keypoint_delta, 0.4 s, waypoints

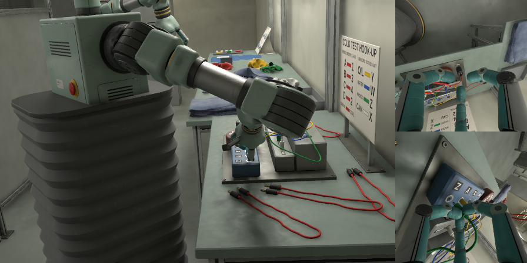R 126 460 1260, -2 72 70, -2 -70 71, 6, tips 0 -7 127, 12 4 134, -13 4 134. L -103 181 1632, 18 97 19, -31 -13 94, 25, tips 0 21 133, 18 -11 133, -18 -10 132. Base. Camera 561, -2 29 96, 100 8 0

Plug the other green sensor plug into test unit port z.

R497509496501495504501504494t500502500i485494489m515494489 L500500500498499504501500495t500501500i500500500m500500500 B500500500
